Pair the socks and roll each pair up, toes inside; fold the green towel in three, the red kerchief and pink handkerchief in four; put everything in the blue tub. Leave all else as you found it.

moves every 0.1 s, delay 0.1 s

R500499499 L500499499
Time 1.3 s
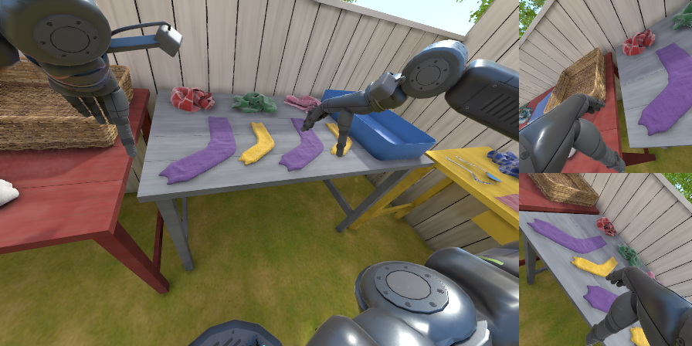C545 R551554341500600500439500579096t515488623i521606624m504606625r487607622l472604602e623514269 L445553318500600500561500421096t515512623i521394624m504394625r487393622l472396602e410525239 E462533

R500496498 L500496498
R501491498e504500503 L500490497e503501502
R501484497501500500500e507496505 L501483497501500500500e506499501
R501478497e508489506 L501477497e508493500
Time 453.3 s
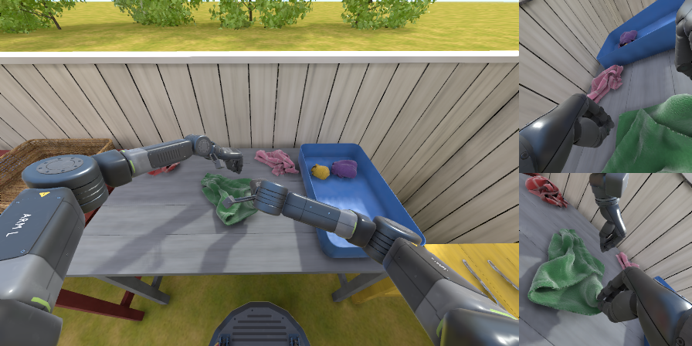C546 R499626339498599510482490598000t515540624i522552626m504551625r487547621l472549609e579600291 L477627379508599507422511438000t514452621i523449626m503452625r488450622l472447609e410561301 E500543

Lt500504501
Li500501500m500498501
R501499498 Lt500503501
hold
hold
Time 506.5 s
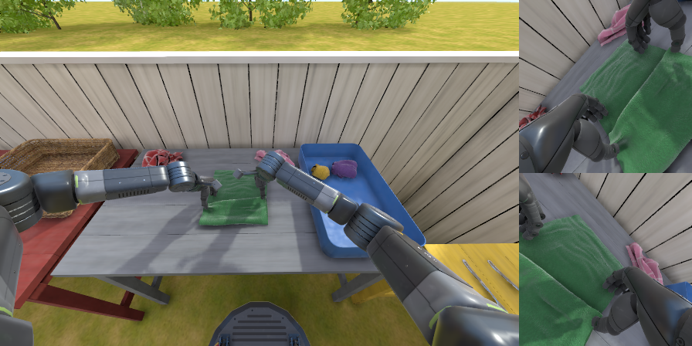C546 R502638362504599487479514597056t515511625i521582625m504582625r487583621l473585609e570595297 L452638350497599487480486403056t515489625i521418625m504418626r488417621l473415610e390557287 E500543

hold
hold
R501495502501500501500t500505500i500495500m500495500r500495500l500496500e501495503 L501493502501500499500t500496500i500505500m500505500r500505500l500504500
R501492506502500501500 L501488507502500499500
R502491512503501501500t500505500i500495500m500495500r500495500l500496500 L500488516503499499500t500496500i500505500m500505500r500505500
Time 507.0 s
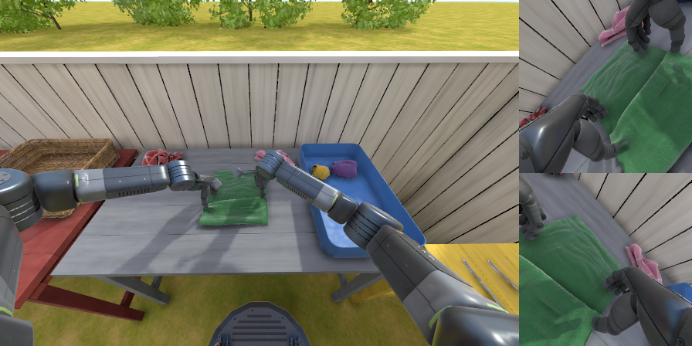C546 R502638362503599487479513597055t515512625i521582625m504581625r487582621l473584609e570594298 L452637350497599487480487403055t515488625i521419625m504418626r488418621l473416610e390557287 E500543

R501494516504501501500t500504500i500496500m500497500r500497500l500496500 L501492523504499499500t500496500i500503500m500504500r500504500l500503500
R501496518504501501500t500506499r500498500 L500496527504499499500m500501500l500503500e510499509
R501499518504501501500t500501500l500499500 L500499529504499500500t500490498i500505499m500503499
R502499517504501501500t500504500i500497500m500498500l499500500 L500500529504499500500t500499500i500501500m500501500
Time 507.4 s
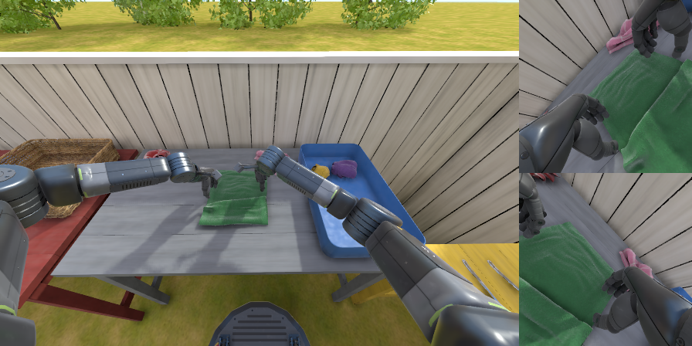C546 R502635369502600492480508598043t515518624i521576626m504576625r487577621l473578609e568592299 L452634359499600492481492402044t515483625i521424625m504424626r488424622l473421610e393556289 E500543

R502499517504501501500t500499500i501500500m500499500 L501501529504499499500
R502500517504501501500i500501500 L500500529504499499500m500499500
R501501516503501501500m500501500 L500500529504499500500t500501500
R502501517503501501500 L500502529504499500500
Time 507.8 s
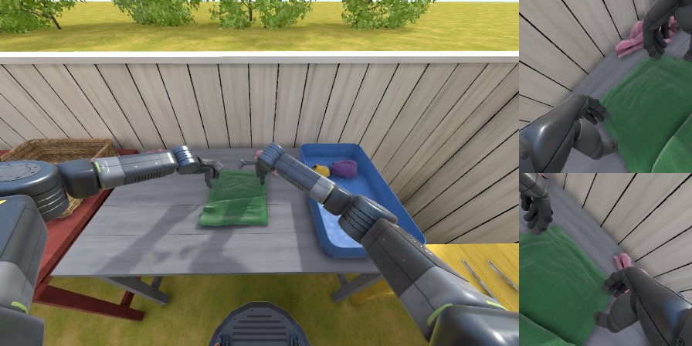C546 R502636377501600497481503598041t515519624i521575626m504575625r487576621l472578609e565591300 L451635372500600497482497402041t515482625i520426625m504425625r488424622l473422610e398558294 E500543

R502502518504501501500l501500500 L500504528504499499500e519505512
R502506519 L500507527
R502510518503500500500 L500510524503500500500
R502510515 L501512518
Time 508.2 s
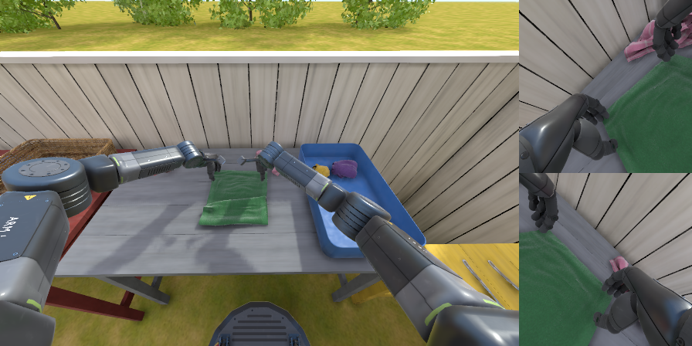C546 R503638385499600501482499598042t515518624i521576626m504575625r487576621l473578609e561589301 L451637385501600501483501401042t515481624i521425625m504424625r488424622l473422610e406560298 E500543

R501509510 L501510512
R500504505 L501504506
L501501501501499500500
hold
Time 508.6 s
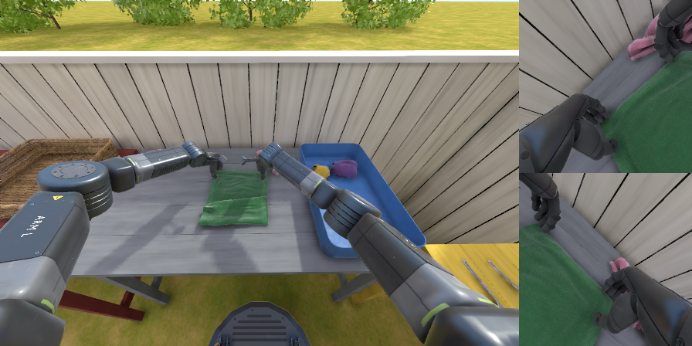C546 R503642390500600502482498598042t515518624i521576626m504576625r487576621l473578609e556588302 L451641391501600503483503401042t515481624i521425625m504424625r488424622l473422610e412565300 E500543

hold
R502502498 L500501498
R502504498 L500503498
R502504498 L500504498
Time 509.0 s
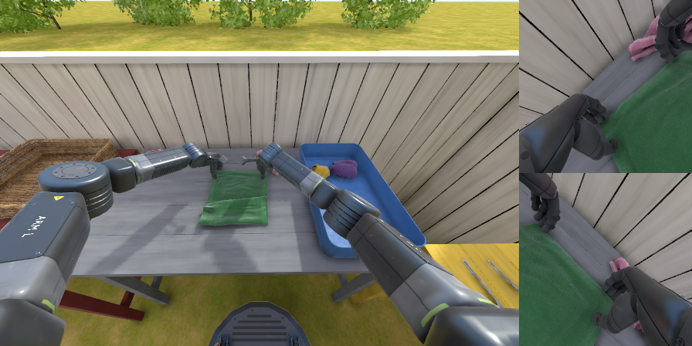C546 R503642390499600503482497598042t515518624i521576626m504576625r487576621l473578609e556588302 L451642391501600503484504401042t515481624i521425625m504424625r488424622l473422610e412565301 E500543

R502503498 L501503498
hold
hold
hold
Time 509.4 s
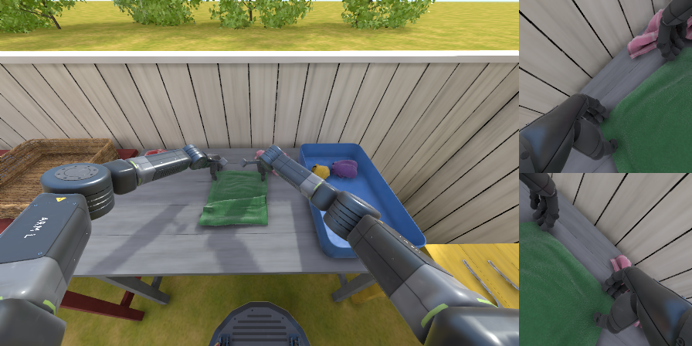C546 R503644390500600503482497598042t515518624i521576626m504576625r487576621l473578609e556589301 L451643391501600503484504401042t515481624i521425625m504424625r488424622l473422610e412566300 E500543

L501499498
hold
R501500499 L501500499
R501501499 L501501499
R501502498 L501501499t500501500
R501502498 L501501499
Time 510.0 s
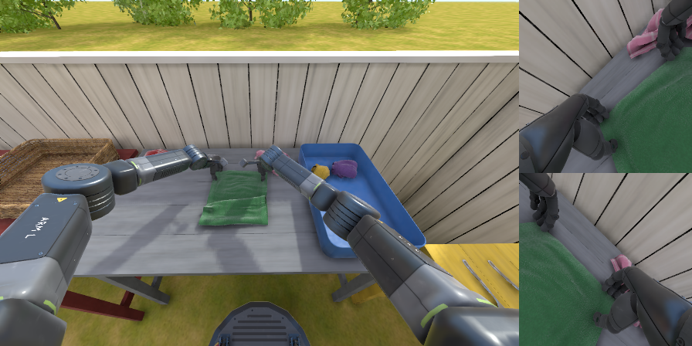C546 R503644390499600503482497598042t515518624i521576626m504575625r487576621l473578609e556589301 L451644391501600503484504401042t515481624i520425625m504424625r488424622l473422610e412566300 E500543

R501503499
L501502499
Rt500499501
hold
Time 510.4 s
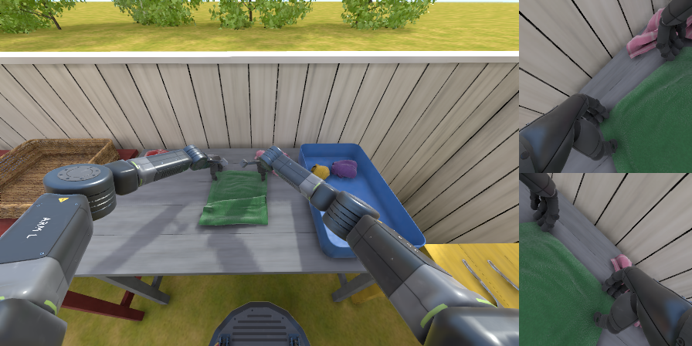C546 R503644390499600503482497598042t515519624i521576625m504575625r487576621l473578609e555589302 L451644391501600503484504401042t515482624i520425625m504424625r488424622l473422610e412566301 E500543

hold
Rt500505500i500495500m500495500r500495500l500496500 Lt500496500i501505500m500504500r500505500l500503500
R501504499
Rt500506500i500494500m500495500r500495500 L500503499t500495500i500505500m500504500r500505500l500503500
R501503499501500500500i500494500m500495500r500495500l500496500 Li500505500m500504500r500505500l500503500
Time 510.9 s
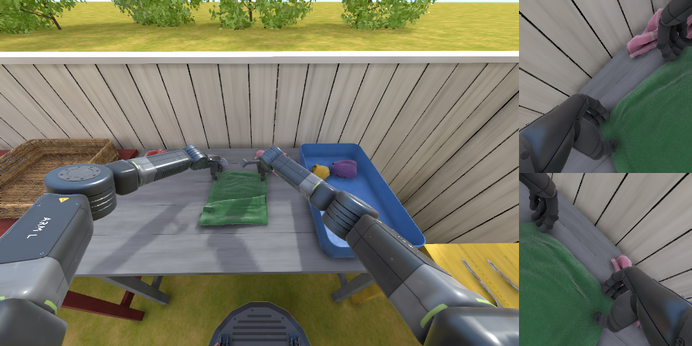C546 R503644390499600503482497598037t514519625i521571626m504571625r487572621l473575609e555589302 L451644391501600503484503401037t515480624i521430625m504428625r488429622l473424610e413567301 E500543

Rt501506500i500494500m500495500r500495500l500496500 L501502499t500495500i500505500m500504500r500505500l500503500
R502503499t501506500i500494500m500495500r500495500l500496500 Li500505500m500504500r500505500l500504500
Rt501507500i500494500m500495500r500495500l500495500 L500502500t501495500i500505500m500504500r500505500l500504500
Rt501507500i500494500m500495500r500495500l500495500 Lt501494500i500505500m500504500r500505500l500504500
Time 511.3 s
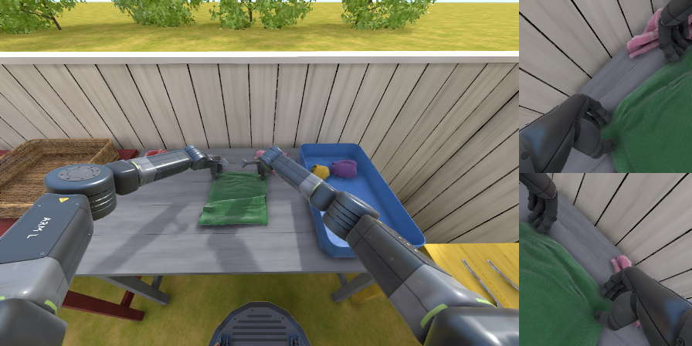C546 R503644390499600503482497598027t515523625i521565626m504566625r487566621l473570609e555589302 L451644391501600503484503401030t514478625i521435625m504432625r488435622l473428610e413567301 E500543

Rt500508499i500494500m500495500r500495500l500495500 L500501500i500505500m500504500r500505500l500505500
R502502499t500508499i500493499m500495500r500495500l500495500 Lt500494500i500506500m500504500r500505500l500505500
Rt500507499i500493499m500495500r500495500l500494500 Lt500494500i500506500m500504500r500505500l500505500
Rt500506500i500494500m500495500r500495500l500494500 Lt500493500i500506500m500504501r500505500l500506500
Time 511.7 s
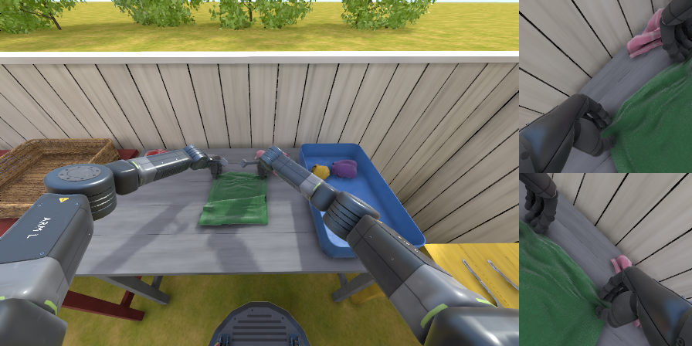C546 R503644390499600503482497598014t515530625i521557625m504560625r487560622l473564609e556589302 L451644391501600503484503401020t515474625i521441626m504437625r488441622l473434610e413567301 E500543

R501502499t500505500i500495500m500495500r500495500l500494500 Lt501493499i500507499m500505500r500505500l500506500
Rt500506500i500495500m500495500r500495500l500494500 Lt501493499i500507499m500505500r500505500l500506500
Rt500507500i500493499m500494500r500495500l500494500 Lt500493499i500506499m500506499r500505500l500506500
R502503499t501503499m500494499r500495500l500494500 Lt500495500i500505499m500505500r500505500l500506500
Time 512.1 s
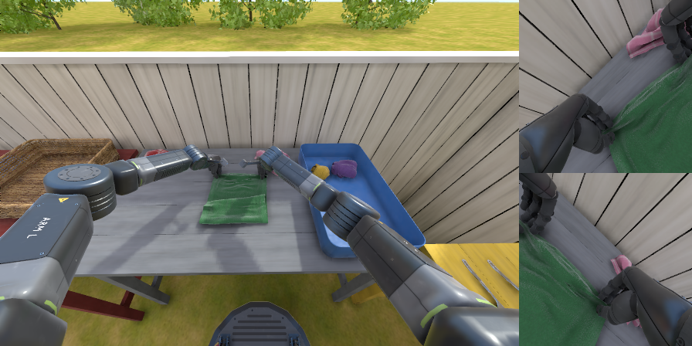C546 R503644390499600503482497598006t514533625i521553626m504555626r487554622l472556610e556589302 L451644391501600503484503401008t515468624i521448625m504443625r488447622l472441610e412567301 E500543

Rm500493499r500495500l500494500 Lt500495500i500505499m500505500r500505500l500506500
R502503499t501512497i499495498m500497498r500495500 L500502499t500499500m500505500r500504500l500506499
Rt502526491i499489495m501495496 Li499504499m500505500l500505499
Rt504539484i498483492m501492495 Lm500505500
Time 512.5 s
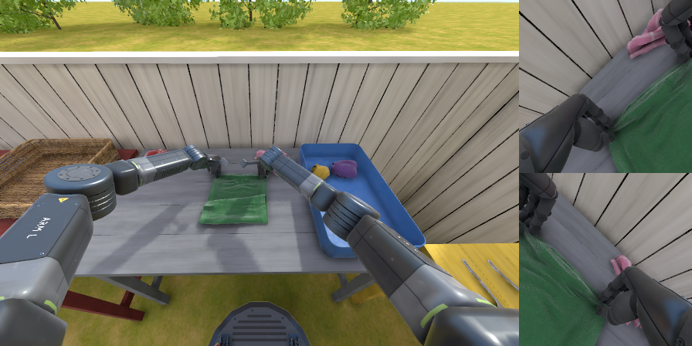C546 R503644390499600504482496598003t515532626i521549625m504551626r487548622l472550610e556589302 L451644391501600504484504401003t515467625i522450626m504449625r488452622l472449609e412566301 E500543

Rt505542481i498481491m501490495 Lt501488497i499506498m500501499
L500502498t502475492i498513495m500504497
Lt504464484i497519491m501507495
Rt505539480m500489494 Lt505462482i497521490m501508495
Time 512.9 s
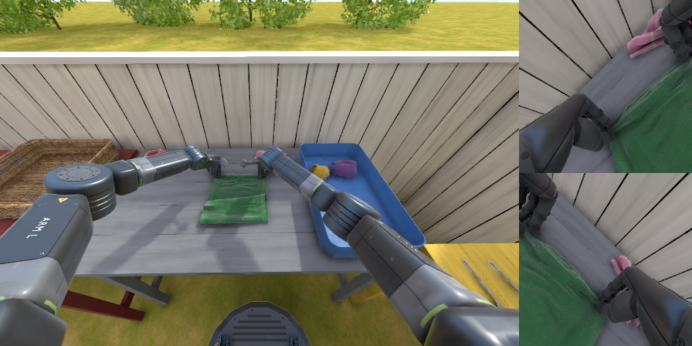C546 R503644390499600504482496598002t515535625i521550626m505553626r487547622l472549610e556589302 L451644391501600503484504401000t515465625i521450626m504451625r488453622l472451609e412567301 E500543

Ri498479490
hold
Lt504463481m500509495
hold
R502499499 L500498499500501500500
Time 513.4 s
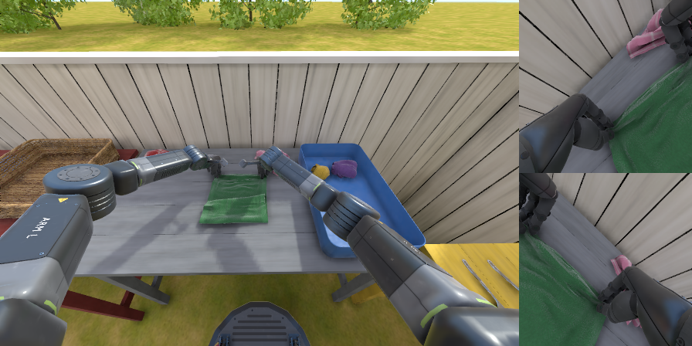C546 R503644390499600504482496598002t515535625i521550626m503553626r487547622l472549610e556589302 L451644391501600504484504401000t515464625i522450625m504451625r488453622l472451609e412567301 E500543

R502494497500499500500 L500492497501502501500i497522489
R503486495501498501500 L500484495501502501500
R503477492502498501500 L499476492502503500500
R503473489502498500500 L500473489503503500500t505463482
